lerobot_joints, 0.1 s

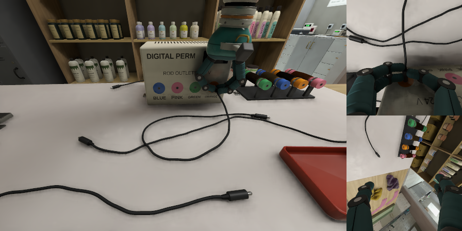R joints 1 125 22 132 -105 58 -139, 450 -339 281, 70 -15 -70, 66 49 56, 126, tips 0 -75 146, 12 74 147, -12 74 147. L joints 89 17 -66 65 73 -92 -17, 524 -40 50, 7 4 -100, -16 99 2, 3, tips 0 13 129, 12 -7 129, -12 -7 131. Torso joints 475. Base. Head 11 35. Camera 193 16 195, 80 15 -58, 19 -98 0
{"right_j1.pos": 0.6, "right_j2.pos": 125.0, "right_j3.pos": 22.0, "right_j4.pos": 132.0, "right_j5.pos": -104.5, "right_j6.pos": 57.7, "right_j7.pos": -138.6, "right_grip.pos": 100, "right_thumb_x.pos": 0.0, "right_thumb_y.pos": -74.9, "right_thumb_z.pos": 145.6, "right_index_x.pos": 11.5, "right_index_y.pos": 73.6, "right_index_z.pos": 146.7, "right_middle_x.pos": -11.5, "right_middle_y.pos": 73.6, "right_middle_z.pos": 146.7, "left_j1.pos": 89.5, "left_j2.pos": 17.0, "left_j3.pos": -65.8, "left_j4.pos": 65.0, "left_j5.pos": 72.8, "left_j6.pos": -91.9, "left_j7.pos": -16.8, "left_grip.pos": 2, "left_thumb_x.pos": 0.0, "left_thumb_y.pos": 12.6, "left_thumb_z.pos": 129.1, "left_index_x.pos": 11.5, "left_index_y.pos": -7.0, "left_index_z.pos": 129.4, "left_middle_x.pos": -11.5, "left_middle_y.pos": -7.4, "left_middle_z.pos": 130.7, "t1.pos": 475.4, "forward.pos": 0.0, "left.pos": 0.0, "turn_left.pos": 0.0, "pan.pos": 10.8, "tilt.pos": 35.4}

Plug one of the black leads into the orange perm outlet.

{"right_j1.pos": -0.1, "right_j2.pos": 125.6, "right_j3.pos": 22.1, "right_j4.pos": 131.5, "right_j5.pos": -104.5, "right_j6.pos": 57.0, "right_j7.pos": -138.4, "right_grip.pos": 100, "right_thumb_x.pos": 0.0, "right_thumb_y.pos": -74.9, "right_thumb_z.pos": 145.6, "right_index_x.pos": 11.5, "right_index_y.pos": 73.6, "right_index_z.pos": 146.8, "right_middle_x.pos": -11.5, "right_middle_y.pos": 73.6, "right_middle_z.pos": 146.8, "left_j1.pos": 89.8, "left_j2.pos": 16.7, "left_j3.pos": -65.7, "left_j4.pos": 63.0, "left_j5.pos": 72.4, "left_j6.pos": -91.4, "left_j7.pos": -18.1, "left_grip.pos": 0, "left_thumb_x.pos": 0.0, "left_thumb_y.pos": -2.1, "left_thumb_z.pos": 119.0, "left_index_x.pos": 11.5, "left_index_y.pos": 3.0, "left_index_z.pos": 123.4, "left_middle_x.pos": -11.5, "left_middle_y.pos": 6.2, "left_middle_z.pos": 122.3, "t1.pos": 475.5, "forward.pos": 0.1, "left.pos": 0.0, "turn_left.pos": 0.0, "pan.pos": 10.8, "tilt.pos": 35.4}
